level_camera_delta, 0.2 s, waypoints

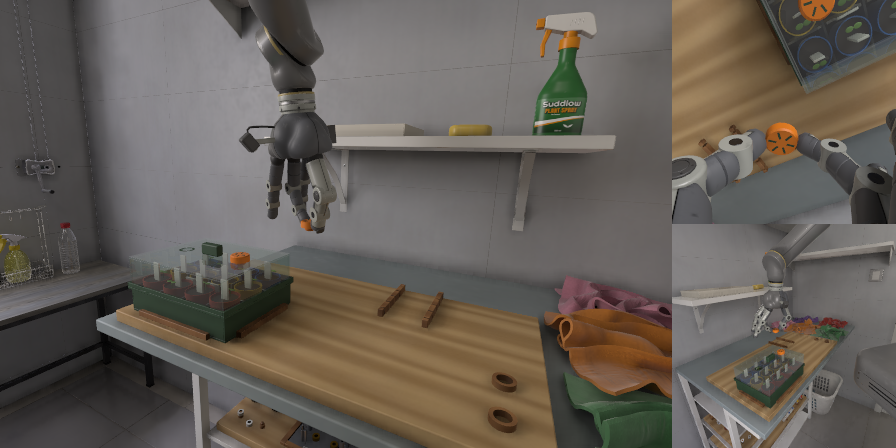R -44 104 587, 11 99 10, -54 -2 84, 26, tips 0 -28 175, 30 101 174, 0 21 178, -30 95 176. Base. Camera 294, 1 19 98, 100 -3 0

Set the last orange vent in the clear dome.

R438499506500500501485t500507498i500500500m500489496r500500500 B500500500
